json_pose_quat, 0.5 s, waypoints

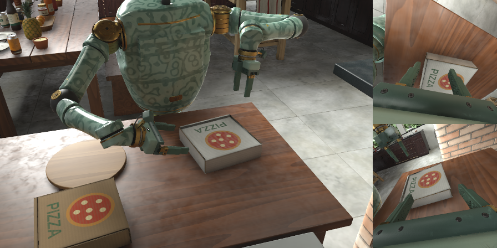R 560 -158 137, -1 93 -37, 99 -4 -12, 105. L 405 168 160, 8 -16 -98, 100 0 8, 65. Base. Camera 1359 -466 718, -78 33 -53, 41 91 -3
{"right": {"position": [0.560, -0.158, 0.137], "rotation": [0.425, -0.618, -0.549, -0.369], "gripper": 0.105}, "left": {"position": [0.405, 0.168, 0.160], "rotation": [0.086, 0.706, 0.703, -0.030], "gripper": 0.065}, "base": [0.000, 0.000, 0.000]}

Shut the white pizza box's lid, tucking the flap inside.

{"done": true}
